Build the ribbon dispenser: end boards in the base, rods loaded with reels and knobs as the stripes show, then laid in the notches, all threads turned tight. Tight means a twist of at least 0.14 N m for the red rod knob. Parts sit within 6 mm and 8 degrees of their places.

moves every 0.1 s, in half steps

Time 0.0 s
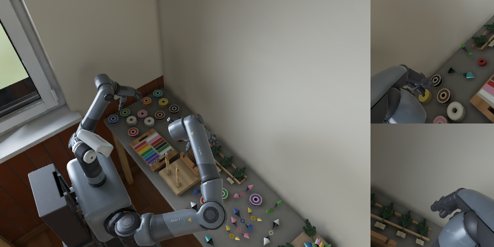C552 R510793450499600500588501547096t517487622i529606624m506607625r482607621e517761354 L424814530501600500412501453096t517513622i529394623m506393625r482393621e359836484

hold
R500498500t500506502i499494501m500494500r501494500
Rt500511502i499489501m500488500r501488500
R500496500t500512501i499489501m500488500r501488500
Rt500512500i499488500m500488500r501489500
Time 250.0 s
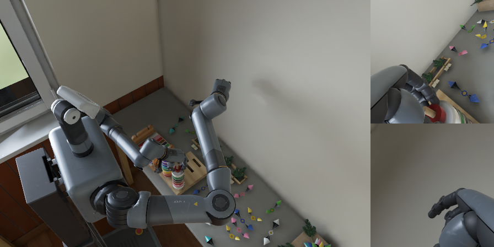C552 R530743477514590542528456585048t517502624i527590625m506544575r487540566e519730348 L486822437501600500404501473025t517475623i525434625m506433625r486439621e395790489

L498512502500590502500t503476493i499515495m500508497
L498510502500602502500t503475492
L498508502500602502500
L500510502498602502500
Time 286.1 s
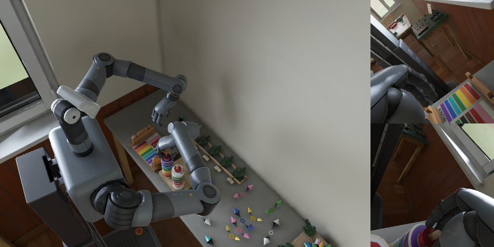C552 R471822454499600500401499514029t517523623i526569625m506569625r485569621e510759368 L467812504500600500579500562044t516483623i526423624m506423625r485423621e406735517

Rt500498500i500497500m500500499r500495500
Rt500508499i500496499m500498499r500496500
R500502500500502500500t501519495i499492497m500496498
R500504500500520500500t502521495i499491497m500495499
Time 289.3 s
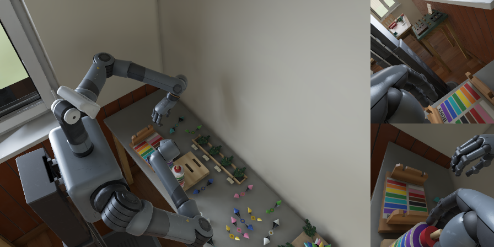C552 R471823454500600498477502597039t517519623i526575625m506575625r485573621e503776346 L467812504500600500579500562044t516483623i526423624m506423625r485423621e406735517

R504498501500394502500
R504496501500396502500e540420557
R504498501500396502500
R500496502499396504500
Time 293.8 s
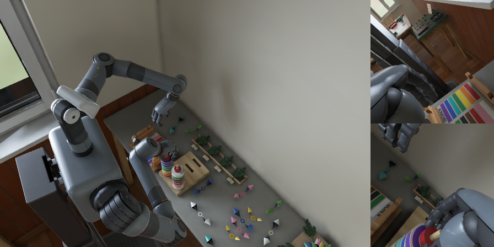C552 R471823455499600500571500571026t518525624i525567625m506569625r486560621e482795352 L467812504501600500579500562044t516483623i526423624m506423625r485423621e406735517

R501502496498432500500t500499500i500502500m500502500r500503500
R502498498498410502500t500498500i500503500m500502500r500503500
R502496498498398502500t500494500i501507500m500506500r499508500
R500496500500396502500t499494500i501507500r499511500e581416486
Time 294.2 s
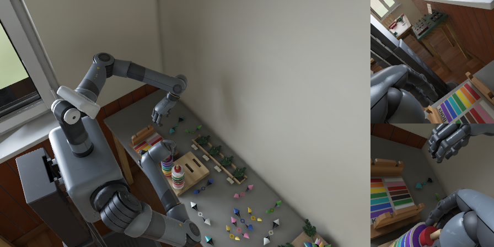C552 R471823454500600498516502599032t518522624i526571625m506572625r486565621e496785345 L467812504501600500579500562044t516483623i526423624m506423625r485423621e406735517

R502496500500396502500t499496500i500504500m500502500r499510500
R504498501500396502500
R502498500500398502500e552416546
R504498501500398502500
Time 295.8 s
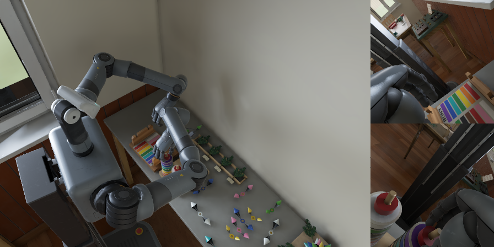C552 R471823454499600499425499434028t517525624i526570625m506569625r485569621e501755389 L467812504500600500579500562044t516483623i526423624m506423625r485423621e406735517

R500500500t500500499i500499500m500495500r500495500
Rt501510498i500495499m500498499r500495500
R500502500500502498500t502520494i499490497m500496498
R500502500500518498500t502524492i499488496m500495497
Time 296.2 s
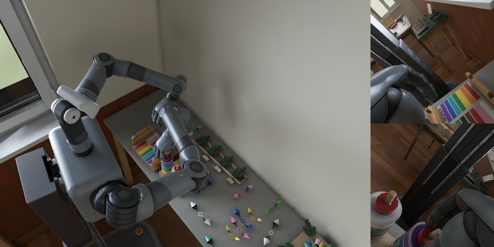C552 R471823454500600499425499434025t517526624i525568625m506567625r486563621e501755389 L467812504500600500579500562044t516483623i526423624m506423625r485423621e406735517

R500504498502540500500t502522493i499487496
R500506498502566500500t503522493i499485496m500492497r500498500
R500506498500586500500t504523493m500491497
R500508498500596500500t505524492i499484495m500490497
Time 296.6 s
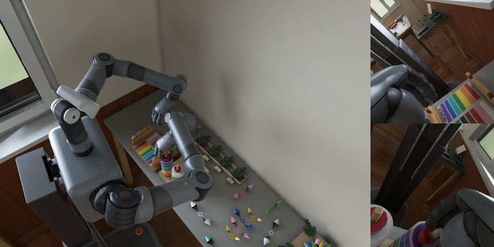C552 R471823454500600499403500475024t515528623i525568625m506568624r486561621e506759379 L467812504501600500579500562044t516483623i526423624m506423625r485423621e406735517

R500508498500600500500t505525492
R500506498500600500500
R500506500502598500500
R498508500502598500500
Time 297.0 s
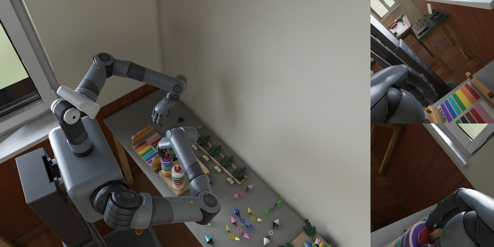C552 R471823454500600499412500547024t516527623i525567624m506567624r486561621e510763360 L467812504501600500579500562044t516483623i526423624m506423625r485423621e406735517

R498508498500598500500
R498510498500598500500
R496510499502598500500
R496510499502598500500
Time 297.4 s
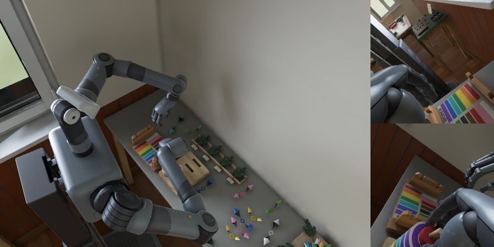C552 R471823454499600499467501594023t516527623i525567624m506567624r486561621e506772346 L467812504501600500579500562044t516483623i526423624m506423625r485423621e406735517

R498510500500598500500
R498510500500600498500
R500508502500600498500
R500510502498598500500
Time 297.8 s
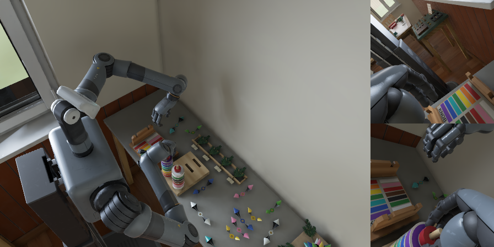C552 R471823455499600500540500592023t516527623i525567624m506567624r486561621e490790347 L467812504500600500579500562044t516483623i526423624m506423625r485423621e406735517

R500510500498594500500
R500508500498578498500
R500510500498554498500
R500510498498528498500
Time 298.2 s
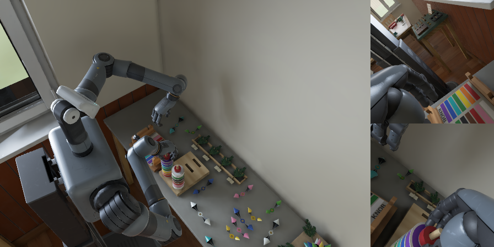C552 R471823455499600500583500556023t516527623i525567624m506567624r486561621e476798356 L467812504501600500579500562044t516483623i526423624m506423625r485423621e406735517

R500508498498510500500t506526492i499485496m500492498
hold
hold
Rt504519494i499488497m500493498
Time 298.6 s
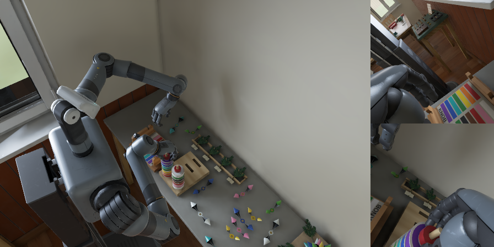C552 R471823455499600500585500552024t517528623i525568625m506568624r486561621e475798357 L467812504501600500579500562044t516483623i526423624m506423625r485423621e406735517

R500506500498496500500t501506498i500496499m500498499
R500504498498478500500t499499500i500500499m500501500r500501500
R500504498498456502500t499499500i500501500r500502500e541484470
R502502498498426502500t499499500i500502500m500502500r500503500
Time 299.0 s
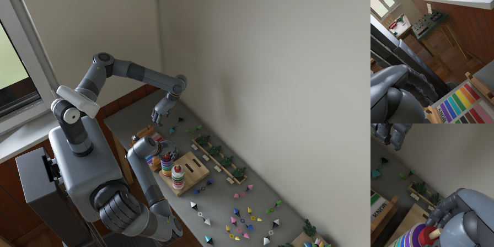C552 R471823455499600499575501566027t517525624i526569624m506569624r486562621e479796354 L467812504501600500579500562044t516483623i526423624m506423625r485423621e406735517

R502498498500400502500t500498500i500502500m500502500r500503500
R500498498500390502500t500494500i501505500m500506500r499507500e588436453
R500496498500388502500t500493500i501506500m500506500r499511500
R502496500500388502500t500495500i500504500m500503500
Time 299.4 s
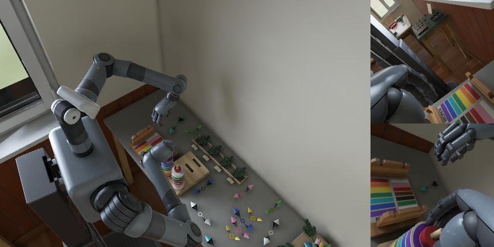C552 R471823454500600498506502600037t516520624i526574625m506574625r485569621e497783345 L467812504501600500579500562044t516483623i526423624m506423625r485423621e406735517

R502496500500390502500t500499500i500501500
R502498500500392502500i500499500
R504498501502392502500e542426559
R504496503502392502500i500499500
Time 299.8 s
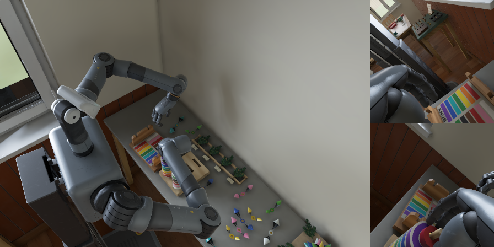C552 R471823454501600498439502579040t516519624i526575625m506575625r485575621e511765353 L467812504500600500579500562044t516483623i526423624m506423625r485423621e406735517

R500496502500390502500
R498496502498388502500
R498498502497390504500
R498498502499410504500
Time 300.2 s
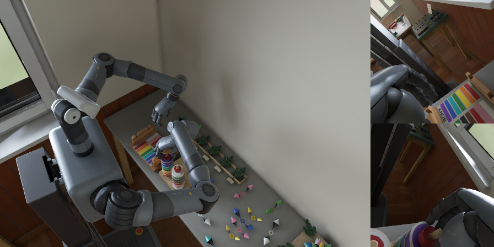C552 R472823454500600500400500498039t516519624i526575625m506575625r485575621e509759373 L467812504500600500579500562044t516483623i526423624m506423625r485423621e406735517

R498498500500436502500t500502500i500498500m500498500r500498500
R500498498500460500500t500505500i500495500m500495500r500495500
R500498498500478500500
Rt500504500i500496500m500495500r500495500
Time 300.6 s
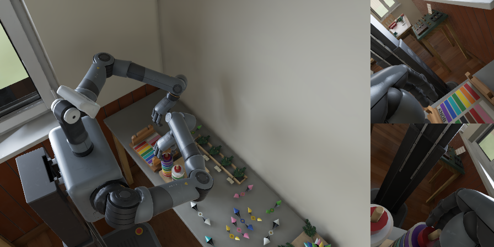C552 R471823454499600500407499464031t516523624i526571625m506571625r485571621e505758381 L467812504500600500579500562044t516483623i526423624m506423625r485423621e406735517

Rt500504500i500495500m500495500r500495500
Rt500504500m500495500r500495500
Rt500499500i500498500m500500499r500495500
Rt501509498i500496499m500498499
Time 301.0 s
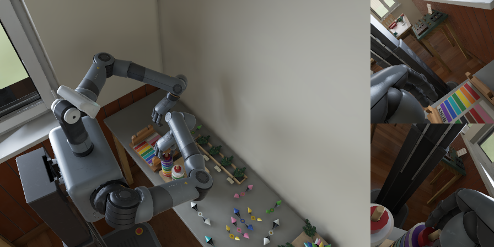C552 R471823454499600500407499464027t516524624i525567625m506567625r486566621e505758381 L467812504500600500579500562044t516483623i526423624m506423625r485423621e406735517

R500502500500516498500t502519494i499491497m500496498
R500506500500538498500t503527491i499487496m500493498
R500508498500564500500t503525492m500492498
R500508498500586500500i499486496r500499500
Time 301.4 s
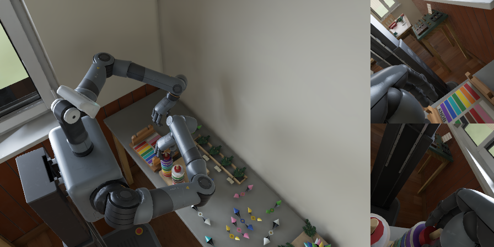C552 R471823455500600500400500491024t515527623i525567624m506568624r486563621e508760375 L467812504501600500579500562044t516483623i526423624m506423625r485423621e406735517

R501508496500596500500m500491497
R502508498500598500500
R500508498500600500500
R498510498500600500500
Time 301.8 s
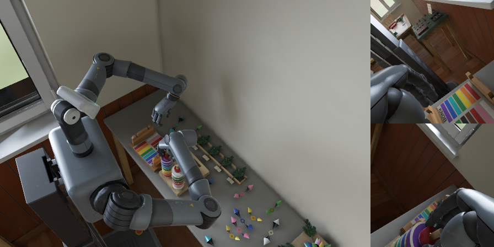C552 R471823454500600499420500560024t515527623i525567624m506568624r486562621e511764356 L467812504501600500579500562044t516483623i526423624m506423625r485423621e406735517

R498510500500598500500
R498510500500598500500
R498510498500600498500
R498510500500600498500t506523493i499486496
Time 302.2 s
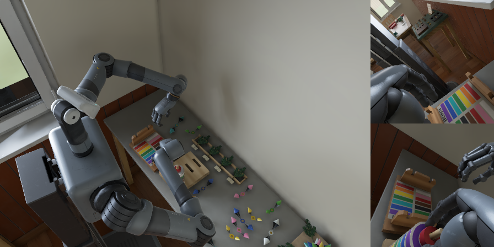C552 R471823454499600499473501596024t515527623i525567624m506568624r486562621e504776345 L467812504501600500579500562044t516483623i526423624m506423625r485423621e406735517

R500510500500600498500
R500510500500600498500
R500510500500600500500
R500510500498598500500
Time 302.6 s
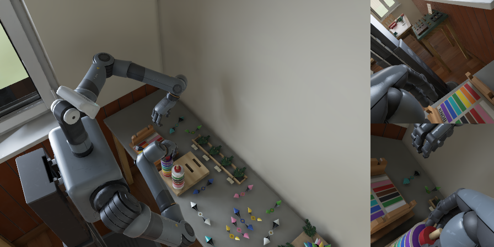C552 R471823455498600501554500584024t517527623i525567624m506567624r486562621e486792349 L467812504501600500579500562044t516483623i526423624m506423625r485423621e406735517

R500510500498580498500
R500510500498556498500
R500510498498530500500
R500510498498512500500
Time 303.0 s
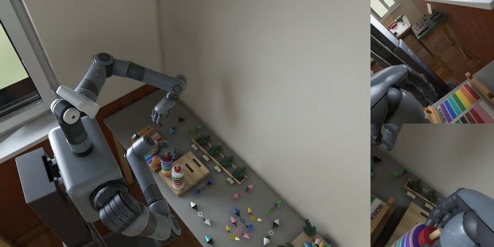C552 R471823455499600501585501553024t517527623i525567624m506567624r486562621e475798356 L466812504501600500579500562044t516483623i526423624m506423625r485423621e406735517

hold
hold
hold
R500506500t503519494i499489497m500493498 L507504497499492506500t500502500i500498500m500498499r500497500
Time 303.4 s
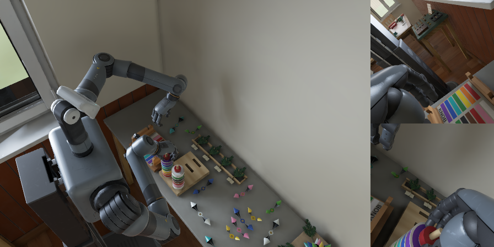C552 R471823455499600501585500552024t517527623i525567624m506567624r486562621e475798357 L467812504501600500579500562044t516483623i526423624m506423625r485423621e406735517

R500502500498498500500t501507498i500496499m500497499 L513508492498482510500t500508500i501492500m500492499r499492500e525504496
R502500500498490500500t500499500i500501500m500501500 L520512487496476516500t500513500i501487500m500487500r499487500
R502502500498480500500t500499500i500501500r500502500 L523512483495472517500t500515500i501485500m500485500r499486500
R500502500500472500500t500499500i500502500m500502500r500503500e527488482 L523512483497470520500
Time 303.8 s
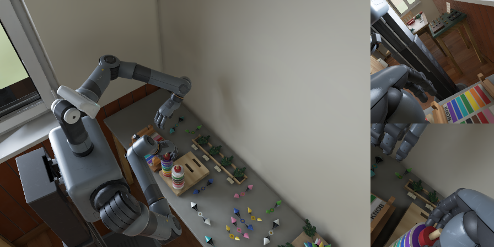C552 R471823455500600500582500557027t517525623i525568624m506568624r486562621e477797356 L469814502492600497569508572063t516493624i527413624m506413625r484413621e413738515

R498500498500468502500t500498500i500502500m500502500r500503500 L521512483497470520500m500495500
R500498498500464502500t500495500i500505500m500505500r499506500 L521514483497470520500
R500498500500462500500t500492500i501507500m500508500r499511500 L523516483495468519500
R500500500500462500500t500494500i500505500m500506500r499511500 L523516483495468519500
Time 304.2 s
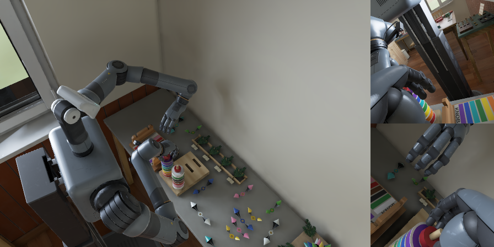C552 R471823455499600500563501578037t517520623i526574624m506574624r485570621e483794351 L475817497476597490545520587078t516501623i528406624m506406625r483406621e421743512

R502500500500462500500m500503500 L523516483497468520500
R502498498500464500500 L523514483497468520500
R500498498502464502500e533474481 L521514483495468517500
R500498500502464502500 L521516483495470517500
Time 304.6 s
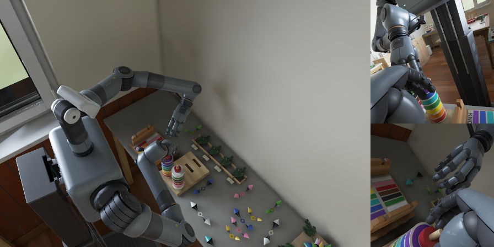C552 R471823455500600500541501591043t516517623i526576624m506577624r485577621e490789346 L479820494466592481522527594078t516501623i528406624m506406625r483406621e427748508

R500500500500464500500 L521516485497470520500
R500500500500462500500 L521516485497468520500
R500500498500462500500 L522514485497468520500
R500498498500462500500 L521514485497470520500
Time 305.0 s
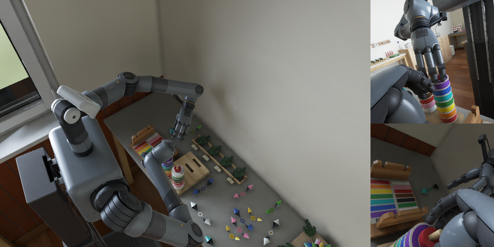C552 R471823455500600500510500600043t516517623i526576624m506577624r485577621e496784344 L484823490458585468491531595078t516501623i528406624m506406625r483406621e431753504

R502498500500464502500 L519514485495470519500
R502500500500464502500 L519516485495468517500e512512490
R500500500500466500500 L519516485497468518500
R500500498500472500500 L515514484497468520500
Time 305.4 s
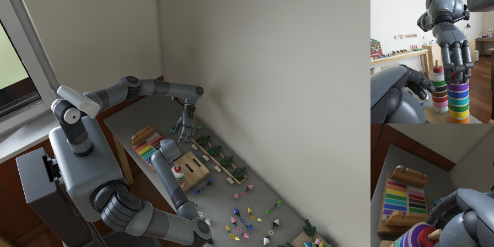C552 R471823455500600500482500598043t516517623i526576624m506577624r485577621e503777345 L488826486455577455464531588078t516501623i528406624m506406625r483406621e434756501

R500498498500478502500 L507516481495468519500
R500498500500488500500 L497516479495468519500e459524514
R500500500500496500500 L488516476497468520500e440526523
R498500500 L482514475497468520500e434518524
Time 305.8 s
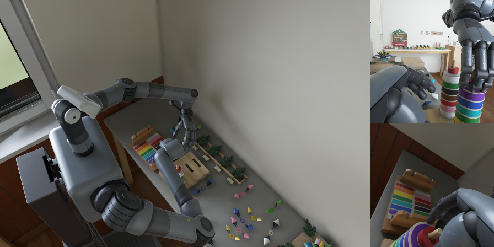C552 R471823454499600500471500596043t516517623i526576624m506577624r485577621e505774345 L488830480456568441439525575078t516501623i528406624m506406625r483406621e426760504

L478514474495468519500e432518520
L476516474495468519500e431516518
L476516474497468520500e434506518
L478514474497470518500e437506513
